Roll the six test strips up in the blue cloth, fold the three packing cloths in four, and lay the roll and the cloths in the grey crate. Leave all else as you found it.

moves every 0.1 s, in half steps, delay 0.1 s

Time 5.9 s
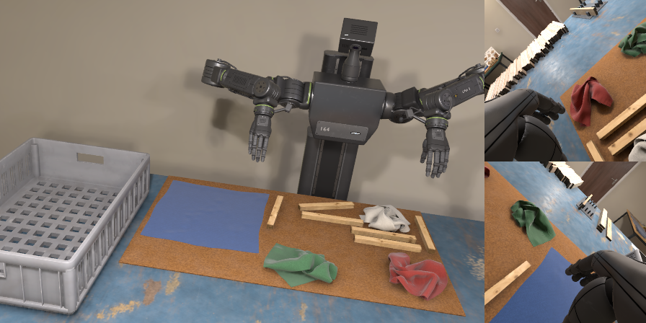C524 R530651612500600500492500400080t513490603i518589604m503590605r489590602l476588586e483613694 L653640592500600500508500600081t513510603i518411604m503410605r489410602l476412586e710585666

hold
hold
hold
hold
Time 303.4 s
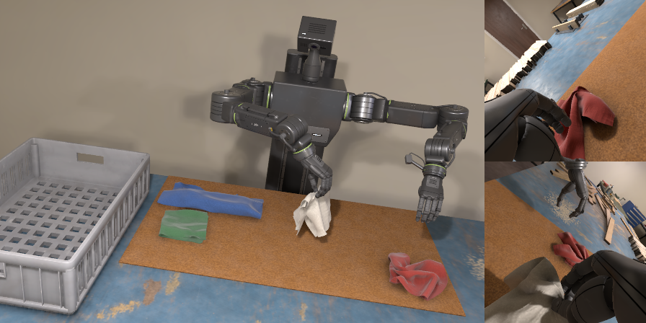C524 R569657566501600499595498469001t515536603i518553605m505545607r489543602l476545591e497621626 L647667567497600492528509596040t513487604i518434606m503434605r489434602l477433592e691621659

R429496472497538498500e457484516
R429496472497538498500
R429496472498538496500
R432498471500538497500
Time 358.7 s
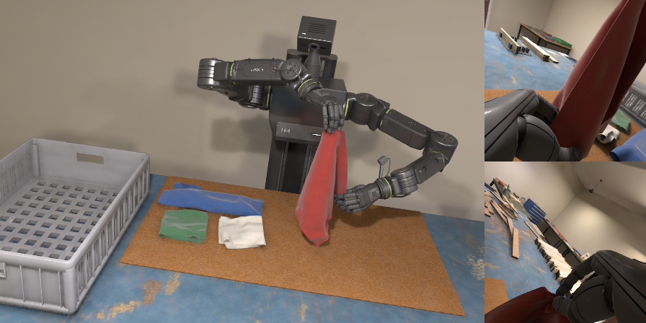C524 R575609570530588464558453433000t515538602i517551604m502538605r489540602l476541591e484599637 L589665579416542535538500592009t513474605i517452606m503451606r490451602l477448592e681642644

Lt500495500m500505500r500506500l500506500
Lt500495500i500505499m500506500r500506500l500506500
Lt500494500i500505499m500506500r500506500l501506500
Lt500493499m500504499l501505500
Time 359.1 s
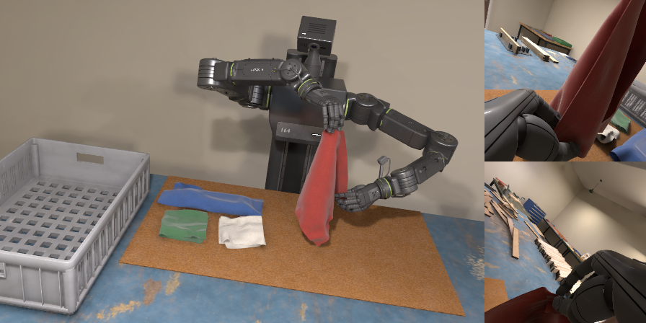C524 R575609570530588464558453433000t515538602i517551604m502538605r489540602l476541591e484599637 L589665579416542535538500592000t513470605i518458606m503458606r490458603l476455592e681642644

Lt500492499
Lt501490497i499505498m500503498
Lt501486495i499507497m501505497
Lt502484494i499508496
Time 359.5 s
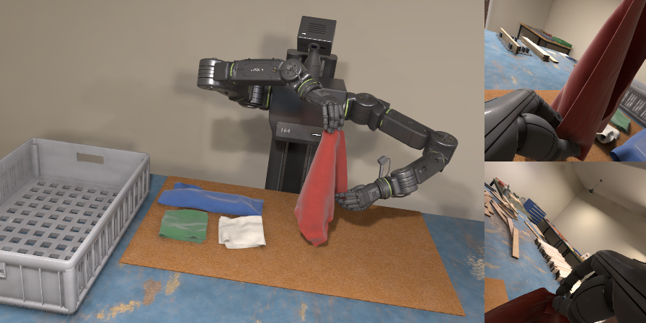C524 R575609570530588464558453433000t515538602i517551604m502538605r489540602l476541591e484599637 L589665579416542535538500592000t512469606i518459605m503460606r490462603l477460592e681642644

hold
hold
hold
hold
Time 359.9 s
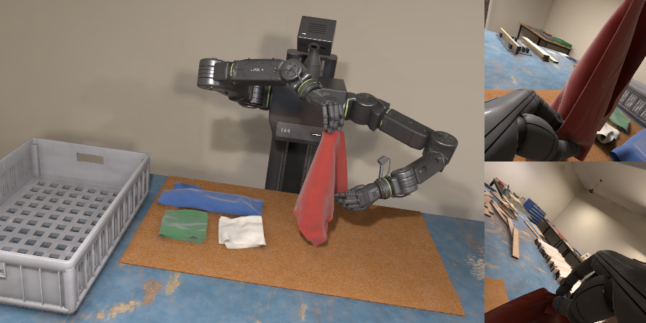C524 R575609570530588464558453433000t515538602i517551604m502538605r489540602l476541591e484599637 L589665579416542535538500592000t512469606i518460605m504460606r490462603l477460592e681642644

hold
hold
hold
hold
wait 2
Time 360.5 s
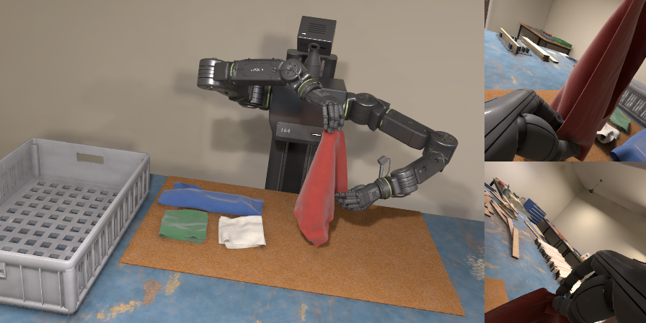C524 R575609570530588464558453433000t515538602i517551604m502538605r489540602l476541591e484599637 L589665579416542535538500592000t512469606i518460605m504460606r490462603l477460592e681642644

hold
hold
hold
hold
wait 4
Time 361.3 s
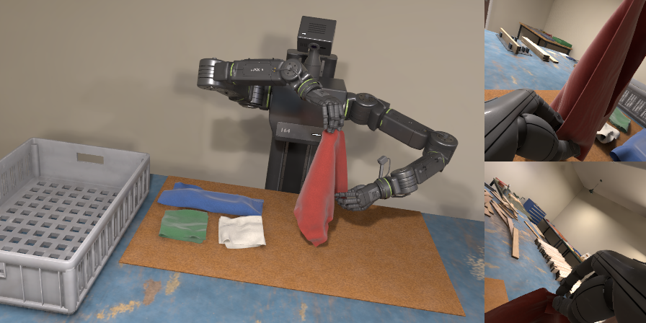C524 R575609570530588464558453433000t515538602i517551604m502538605r489540602l476541591e484599637 L589665579416542535538500592000t512469606i518460605m504460606r490462603l477460592e681642644

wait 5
R495500507502500501500 L506494502496500495500t502481494i498508497m500505498
R491502509 L516486502494500491500t503475490i498512495m500507497
R484506513505500503500 L532474503487498484500t503474489m500507496
R478508517505500503500 L542464503483498478500i499514494
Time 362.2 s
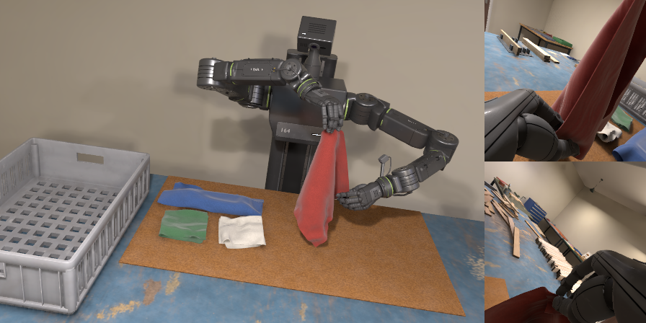C524 R574610571530589465558454433000t515538602i517551604m502538605r489540602l476541591e484599637 L591664578418545534538501592000t512468606i517459605m503461606r490462603l477460592e681641644

R473510520505500506500 L548458505479498475500m501507496e523454523
R473512520505500506500 L551454504478500472500
R475514521507500507500 L548452505478500472500
R476516520508500506500 L544450504479500471500
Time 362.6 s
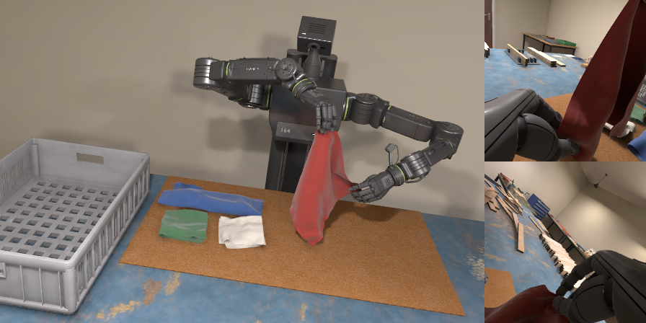C524 R570612574527591468560458431000t515538602i517551604m502538605r489540602l476541591e480599639 L600658579425561527538506592000t512467605i518459605m503461606r490462603l477460592e685634648

R479514519508502506500 L538450505479498471500
R482516519508500506500 L535450505478498472500
R482516519507500507500 L533448506478498472500
R482518519507500507500 L530448506476500471500
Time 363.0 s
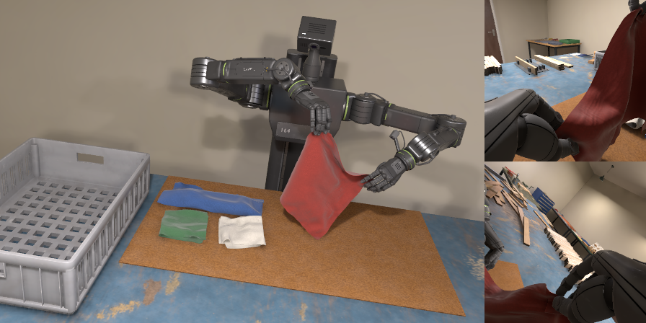C524 R567615577524593472561464429000t515538602i517551604m502538605r489540602l476541591e478600640 L607650579436575517539512592000t512467605i518459605m503461606r490462603l477460592e688628652

R485518518507500507500 L525448506478498469500
R485520518508500506500 L523448506478498469500
R487520518508500506500 L520448507479498471500
R487522518508500506500 L517448507479498471500
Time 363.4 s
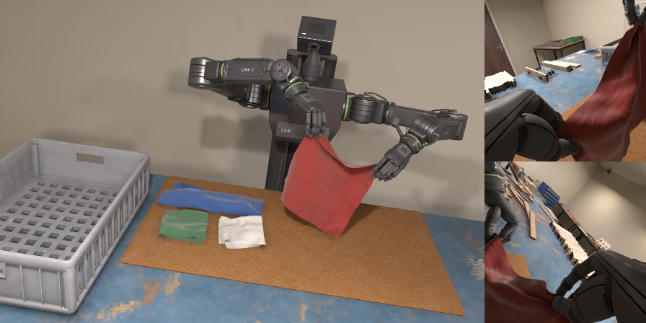C524 R564618579520595476562469428000t515538602i517551604m502538605r489540602l476541591e476600641 L612642579450587506540517590000t512467605i518459605m503461606r490462603l477460592e689625655

R492524519508500506500 L513450509479496471500
R493524517508500506500e498498503 L510452510478496472500
R493522517505500506500 L507454510481496475500
R494520515505500506500 L506458509483496476500
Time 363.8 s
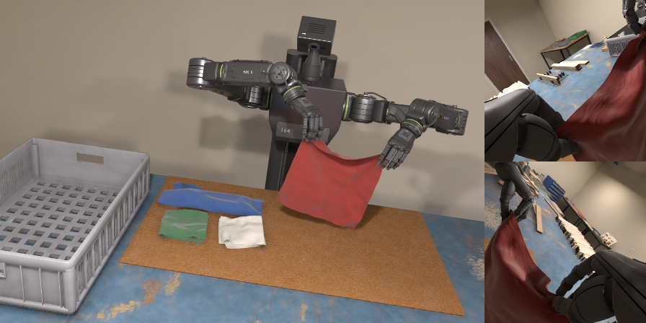C524 R563623582517597481563475426000t515538602i517551604m502538605r489540602l476541591e475601642 L616634580466594493542522588000t512467605i518459605m503461606r490462603l477460592e689621656

R495516514504500505500 L504464508486498478500e493476495
R495514511505500503500 L503470507488498482500
R496510509503500502500 L501478506490498486500
R497508508 L499484504493498490500
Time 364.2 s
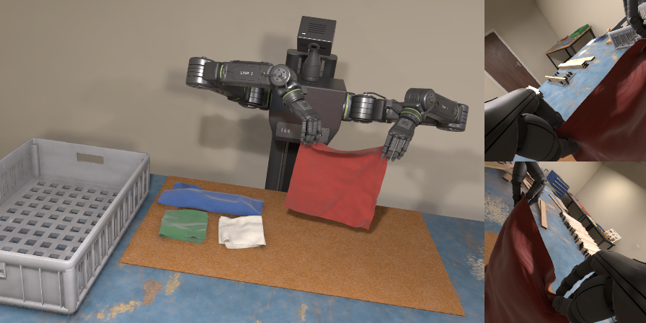C524 R562626584514598484564479426000t515539602i517551604m502538605r489540602l476541591e475600642 L617628580478596485543523587000t512467605i518459605m503461606r490462603l477460592e689618656

L499490504
hold
hold
hold
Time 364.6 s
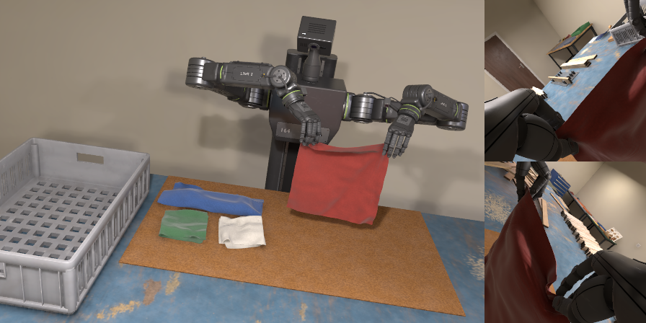C524 R562627585513598484564479426000t515539602i517551604m502538605r489540602l476541591e474601642 L617627580481597482543524587000t512467605i518459605m503461606r490462603l477460592e688616655

L499498502
hold
hold
hold
